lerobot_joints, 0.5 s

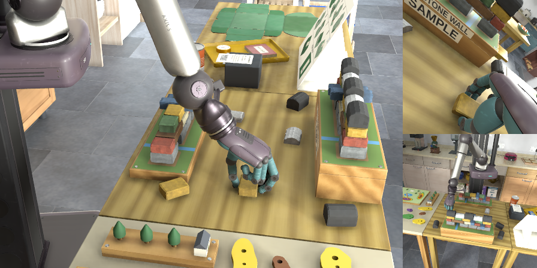R joints 44 54 3 100 -62 -15 39, 501 -312 15, 0 0 -100, 96 -29 0, 36, tips 15 20 125, 24 70 126, 6 72 125, -10 40 66, -21 39 60. Torso joints 629. Base. Camera 332 -1174 627, 7 87 -49, 100 -8 0
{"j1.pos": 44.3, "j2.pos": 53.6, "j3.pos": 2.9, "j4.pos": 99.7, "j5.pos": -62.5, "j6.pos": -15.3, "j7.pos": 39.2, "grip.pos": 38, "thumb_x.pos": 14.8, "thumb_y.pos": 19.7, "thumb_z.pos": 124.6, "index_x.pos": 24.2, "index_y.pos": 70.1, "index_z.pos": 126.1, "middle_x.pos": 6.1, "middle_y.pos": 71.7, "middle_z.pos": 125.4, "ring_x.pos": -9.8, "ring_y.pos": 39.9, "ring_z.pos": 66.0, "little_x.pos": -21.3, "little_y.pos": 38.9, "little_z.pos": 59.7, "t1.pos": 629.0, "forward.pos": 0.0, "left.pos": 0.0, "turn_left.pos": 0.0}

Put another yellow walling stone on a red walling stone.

{"j1.pos": 45.7, "j2.pos": 45.0, "j3.pos": 3.1, "j4.pos": 108.7, "j5.pos": -63.0, "j6.pos": -15.9, "j7.pos": 39.0, "grip.pos": 18, "thumb_x.pos": 17.9, "thumb_y.pos": 51.6, "thumb_z.pos": 114.4, "index_x.pos": 21.7, "index_y.pos": 52.6, "index_z.pos": 120.3, "middle_x.pos": 5.3, "middle_y.pos": 55.0, "middle_z.pos": 119.0, "ring_x.pos": -9.7, "ring_y.pos": 39.8, "ring_z.pos": 60.7, "little_x.pos": -19.8, "little_y.pos": 38.9, "little_z.pos": 54.3, "t1.pos": 629.0, "forward.pos": 0.0, "left.pos": 0.0, "turn_left.pos": 0.0}
